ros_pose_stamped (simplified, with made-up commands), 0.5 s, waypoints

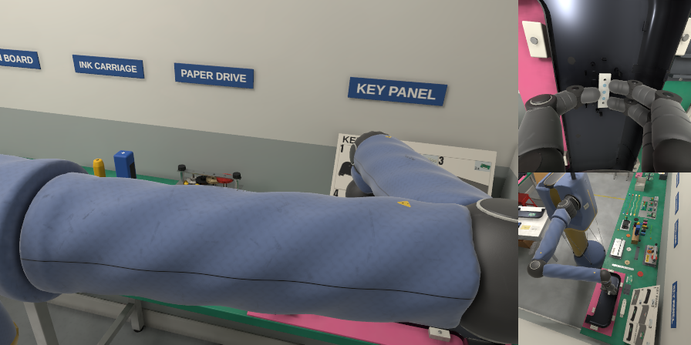R 613 -658 20, 10 1 -99, 99 9 10, 11, tips 0 -18 158, 15 15 160, -15 15 161. Base. Camera -143 -681 680, 84 29 -45, 33 -94 2
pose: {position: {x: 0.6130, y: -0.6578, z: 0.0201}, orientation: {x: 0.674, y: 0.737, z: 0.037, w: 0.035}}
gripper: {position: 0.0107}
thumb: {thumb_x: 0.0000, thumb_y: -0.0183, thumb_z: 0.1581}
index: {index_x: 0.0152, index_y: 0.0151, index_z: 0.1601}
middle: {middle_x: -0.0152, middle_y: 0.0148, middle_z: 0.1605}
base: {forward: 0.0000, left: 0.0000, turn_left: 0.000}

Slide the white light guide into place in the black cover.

pose: {position: {x: 0.6137, y: -0.6584, z: 0.0162}, orientation: {x: 0.674, y: 0.737, z: 0.037, w: 0.035}}
gripper: {position: 0.0000}
thumb: {thumb_x: 0.0000, thumb_y: -0.0163, thumb_z: 0.1581}
index: {index_x: 0.0152, index_y: 0.0127, index_z: 0.1588}
middle: {middle_x: -0.0152, middle_y: 0.0121, middle_z: 0.1585}
